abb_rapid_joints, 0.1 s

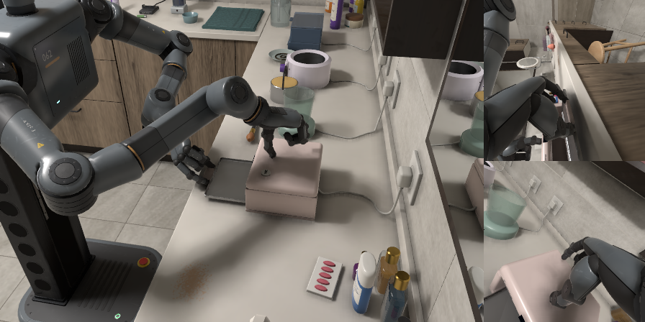R joints 54 42 -51 99 38 -57 40, 680 -33 953, 21 10 -97, 87 43 23, 47, tips 16 3 122, 27 89 124, 6 44 75, -13 40 67. L joints 42 47 -81 124 -17 -46 19, 477 -54 866, 79 -2 -61, -8 99 -12, 27, tips 15 -16 124, 26 -75 125, 6 -44 65, -13 -42 57. Torso joints 606. Camera 733 -877 1524, -16 79 -59, 98 19 -1
T_ROB_R: MoveAbsJ [53.7,41.9,-51.2,99.5,38.2,-57.1,39.6], vmax, fine, tool0;
T_ROB_R: g_MoveTo 47.3;
T_ROB_R: Set_thumb [16.2,2.7,122.4];
T_ROB_R: Set_index [27.4,89.1,124.5];
T_ROB_R: Set_middle [5.6,44.0,75.3];
T_ROB_R: Set_ring [-13.1,40.0,66.9];
T_ROB_L: MoveAbsJ [41.6,47.4,-80.9,124.3,-17.3,-45.9,19.0], vmax, fine, tool0;
T_ROB_L: g_MoveTo 26.7;
T_ROB_L: Set_thumb [15.0,-16.0,123.6];
T_ROB_L: Set_index [26.1,-74.7,125.0];
T_ROB_L: Set_middle [5.6,-43.7,64.5];
T_ROB_L: Set_ring [-13.5,-41.9,57.0];
Set_torso [606.3];

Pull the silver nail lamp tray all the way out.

T_ROB_R: MoveAbsJ [53.0,41.9,-51.5,99.4,37.4,-56.3,39.6], vmax, fine, tool0;
T_ROB_R: g_MoveTo 47.2;
T_ROB_R: Set_thumb [14.6,2.3,122.3];
T_ROB_R: Set_index [27.3,89.0,124.5];
T_ROB_R: Set_middle [5.6,44.3,75.3];
T_ROB_R: Set_ring [-12.9,40.2,67.5];
T_ROB_L: MoveAbsJ [41.5,47.5,-81.3,125.2,-17.2,-46.6,18.6], vmax, fine, tool0;
T_ROB_L: g_MoveTo 11.8;
T_ROB_L: Set_thumb [20.1,-48.0,114.6];
T_ROB_L: Set_index [23.1,-43.2,113.9];
T_ROB_L: Set_middle [5.6,-44.2,63.3];
T_ROB_L: Set_ring [-13.4,-42.8,56.3];
